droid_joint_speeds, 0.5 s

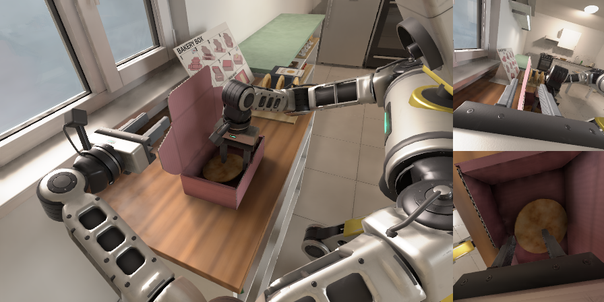R joints 65 7 -59 94 59 -115 159, 433 5 53, 8 1 -100, 100 4 8, 54. L joints 64 45 -41 71 146 -76 112, 533 168 261, 4 -100 0, -100 -4 2, 43. Torso joints 281. Base. Camera 199 489 525, 37 -69 -63, -90 -43 -5

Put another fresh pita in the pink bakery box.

[0.64, 0.58, -0.22, 0.10, 0.82, 0.11, -0.07, 0.56, 0.00, 0.00, 0.00, 0.00, 0.00, 0.00, 0.00, 0.61, 0.000, 0.000, 0.000, 0.000]
